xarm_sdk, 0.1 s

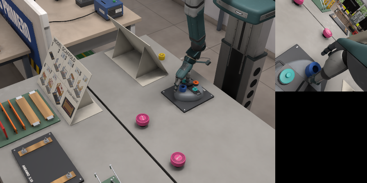R 444 62 92, 1 0 -100, 99 11 1, 49, tips 15 5 126, 15 94 125, 6 44 74. Base. Camera 1430 1075 1269, -43 -62 -66, -82 57 0
arm.set_servo_cartesian([444.0, 61.8, 91.7, 179.5, -0.2, 96.6])
arm.set_gripper_position(430)
arm.move_thumb(14.6, 5.3, 126.2)
arm.move_index(14.9, 94.2, 125.5)
arm.move_middle(6.1, 43.6, 74.2)
base.move(0.0, 0.0, 0.0)

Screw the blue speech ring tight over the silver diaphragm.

arm.set_servo_cartesian([430.3, 60.4, 98.6, 183.4, 1.0, 98.6])
arm.set_gripper_position(710)
arm.move_thumb(17.6, -25.7, 117.3)
arm.move_index(15.0, 94.8, 125.2)
arm.move_middle(6.1, 43.6, 74.3)
base.move(-0.1, 0.0, 0.0)
